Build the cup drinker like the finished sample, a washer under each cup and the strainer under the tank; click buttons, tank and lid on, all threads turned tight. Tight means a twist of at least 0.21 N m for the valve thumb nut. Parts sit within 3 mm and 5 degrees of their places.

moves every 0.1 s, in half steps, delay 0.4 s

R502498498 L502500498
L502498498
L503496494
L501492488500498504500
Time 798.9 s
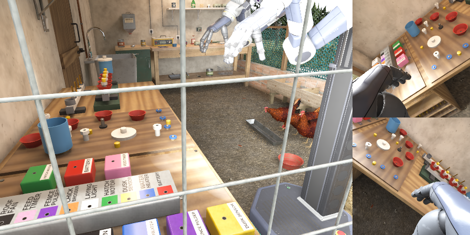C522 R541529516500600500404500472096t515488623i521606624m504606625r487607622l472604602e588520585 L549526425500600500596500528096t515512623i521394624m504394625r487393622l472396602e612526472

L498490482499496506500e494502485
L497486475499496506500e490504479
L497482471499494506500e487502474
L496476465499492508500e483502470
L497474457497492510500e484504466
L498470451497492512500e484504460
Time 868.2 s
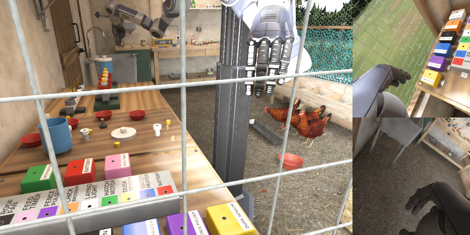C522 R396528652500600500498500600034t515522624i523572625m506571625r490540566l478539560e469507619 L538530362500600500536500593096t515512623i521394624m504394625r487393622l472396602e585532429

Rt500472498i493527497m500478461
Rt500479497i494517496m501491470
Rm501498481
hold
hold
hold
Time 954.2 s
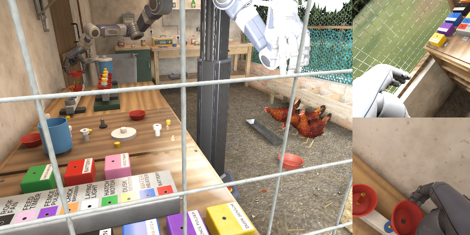C522 R357559562500600500406500466061t515509624i524585626m506584625r490542556l478542551e431510633 L567530406500600500510500600096t515512623i521394624m504394625r487393622l472396602e594532482

R502514502
R502518502
R502526502
R502534502
R502538502e505512494
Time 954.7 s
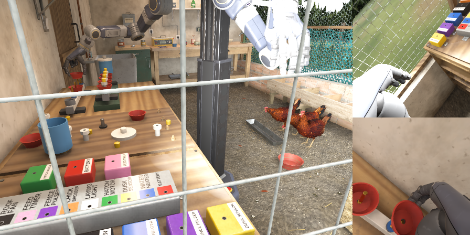C522 R358562562500600500406500466061t515509624i524585626m506584625r490542556l478542551e432512633 L567530406500600500510500600096t515512623i521394624m504394625r487393622l472396602e594532482

R502538500
R502534500
R502518500
hold
hold
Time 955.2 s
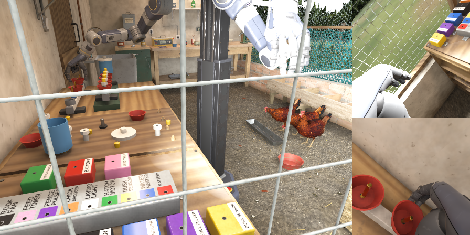C522 R358572562500600500406500466060t515509624i524585626m506584625r490542556l478542551e434515631 L567530406500600500510500600096t515512623i521394624m504394625r487393622l472396602e594532482

Rt501508500i500496500m500496500r500501500
Rt500503500i500499500m500499500
Rt500499500i500501500m500501500r500499500
Rt500498500i500502500m500502500r500499500
Rt500497500i500503500m500503500
Rt500496500i500504500m500504500
Rt500492500i500508500m500508500r500499504l500500503
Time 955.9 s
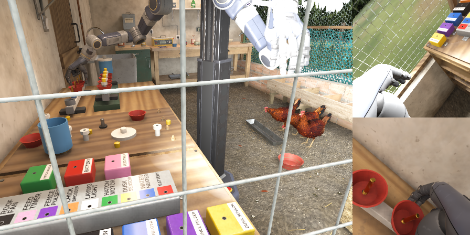C522 R358574562500600500406500466063t515508624i524586626m506586625r490542556l478542551e434517631 L567530406500600500510500600096t515512623i521394624m504394625r487393622l472396602e594532483

Ri500506500l500499503
Rr500499507l501498506
Rl500499503
Rr500500504l500500503
Rl500500502
Rr500500502
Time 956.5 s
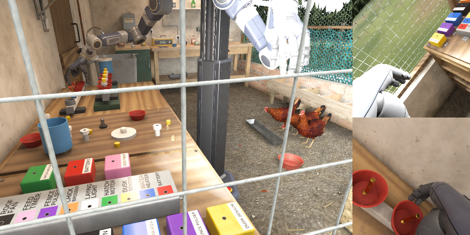C522 R358574562500600500406500466081t515499624i524595626m506595625r490540561l478540555e434517631 L567530406500600500510500600096t515512623i521394624m504394625r487393622l472396602e594532483

R502496502
R502490502l500499501
R502470502
R504448498
R516422486500492500500e484464512
R534408470500484500500l501500500e480456514
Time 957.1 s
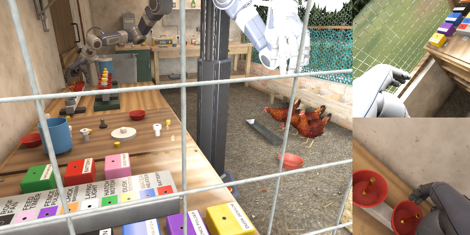C522 R358573562500600500406500466081t515498624i524595626m506595625r490540566l478540559e434516631 L567530406500600500510500600096t515512623i521394624m504394625r487393622l472396602e594532483

R563418445500480500500e479466504
R586438421500478498500e477482491
R597458411500478498500e472492479
R601472407500478500500e468500466
R601484407500478500500e465506456
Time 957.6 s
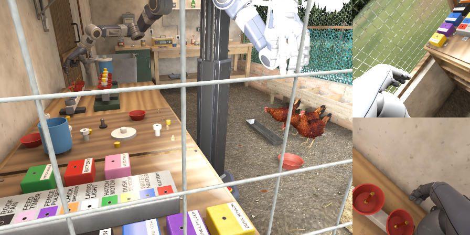C522 R365553555499600500410499457081t515498624i524595626m506595625r490540566l479539559e431508634 L567530406500600500510500600096t515512623i521394624m504394625r487393622l472396602e594532483

R601494407500478498500e460510443
R604500405500476498500e458512431
R604506405498476500500e459514419
R602510405498478500500e464518409
R601516407500478500500e470518398
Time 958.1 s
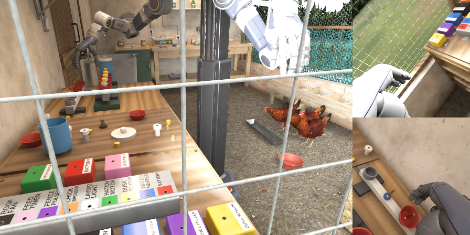C522 R390546532500600500419500441081t515498624i524595626m506595625r490540566l479539559e421508623 L567530406500600500510500600096t515512623i521394624m504394625r487393622l472396602e594532483

R601522407500478500500e478518391
R601526409498478500500e489518390
R601532409498476500500e499518389
R599540411500476500500e511520390
R594550414500478498500e522520398
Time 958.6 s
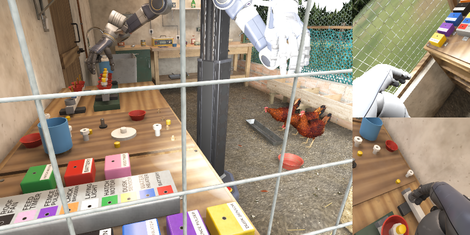C522 R418549505500600500434500425081t515498624i524595626m506595625r490540566l479539559e412513597 L567530406500600500510500600096t515512623i521394624m504394625r487393622l472396602e594532483

R590558418498478500500e529520409
R576570432498480500500e532522429
R558574448498482500500e532522451
R534566470498486500500e523520476
R514550487498490500500e513516495
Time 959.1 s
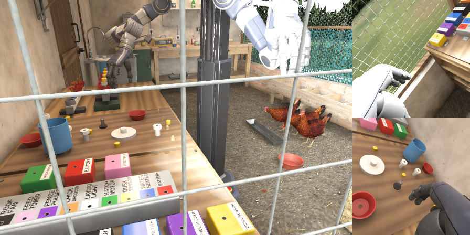C522 R447563478500600501454500411081t515498624i524595626m506595625r490540566l479539559e416518567 L567530405500600500510500600096t515512623i521394624m504394625r487393622l472396602e594532483

R504526498e506508503
R500506502498498500500
hold
hold
hold
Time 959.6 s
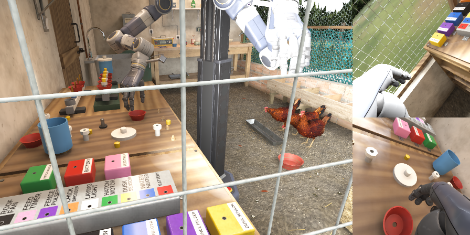C522 R456578469500600501464500407081t515498624i524595626m506595625r490540566l479539559e421522560 L568530405500600500510500600096t515512623i521394624m504394625r487393622l472396602e594532483

hold
R498500504
R497500506
hold
hold
R500498502
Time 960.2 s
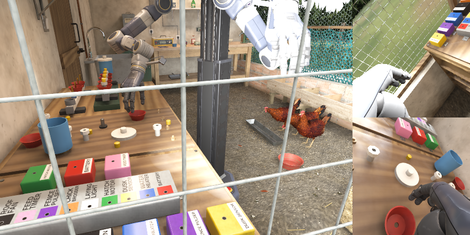C522 R455578469500600500464500407081t515498624i524595626m506595625r490540566l479539559e421522561 L568530405500600500510500600096t515512623i521394624m504394625r487393622l472396602e594532483

hold
R500506502
R500522502
R502532502
R502530502
R500522504t500509500i499492500m500492500
R500512504t500512500i499489500m500488500
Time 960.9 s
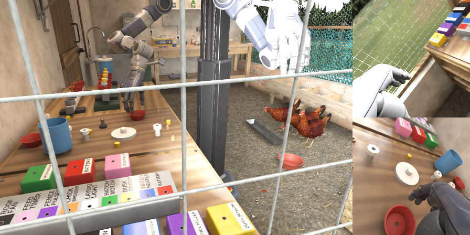C522 R455581470500600500464500407081t515498624i524595626m506595625r490540566l479539559e422523561 L567530405500600500510500600096t515512623i521394624m504394625r487393622l472396602e594532483

R500504502t500507500i500495500m500494500
R500502502t500504500r500500499
Rt501508500i500498500m500498499r500500497l500500498
Rt501511500i499496500m500496499
Rm500495499r500500497l501500497
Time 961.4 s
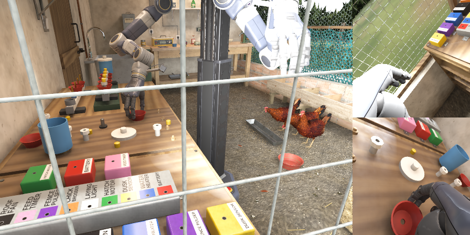C522 R455586470500600500464500407066t515506624i524587626m506587626r490540566l479539559e423525562 L568530405500600500510500600096t515512623i521394624m504394625r487393622l472396602e594532483

R500486504500502500500t500511500i500493500m500492500r500500497
R500464504500504500500r500500497l501501498e491486495
R493436509500508500500r500500497l500500498e482480496
R484412520500514500500t500512499r500500497l500500498e477476503
R470400537500518500500e474474517
R453400555500522500500m500494499r500501498l500501498e470472535
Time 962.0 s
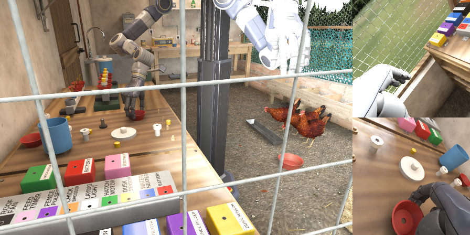C522 R455584470500600500463500407062t515509625i524586626m506586625r490540562l479539556e423524562 L567530405500600500510500600096t515512623i521394624m504394625r487393622l472396602e594532483

R439410572500522500500e468476555
R428424582500522500500e469480573
R421438592502522498500t500511500i499494500m500492499r499501499l500501499e476482586
R417450595502524498500e485484599
R412464599502524500500e496486606
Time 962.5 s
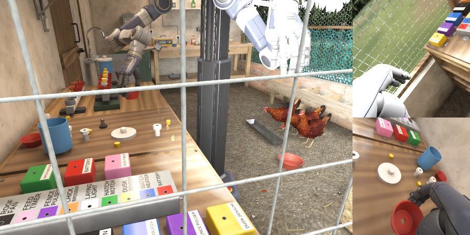C522 R447560479500600499449499414061t515509624i524585626m506585625r491540558l479540553e415518569 L568530405500600500510500600096t515512623i521394624m504394625r487393622l472396602e594532483

R412472601500522500500m500493499r500501499l500501499e509488610
R412478601500522500500e519488613
R412484601502522500500e530488608
R412490601502522500500e538490603
R412496599500522500500e546490594
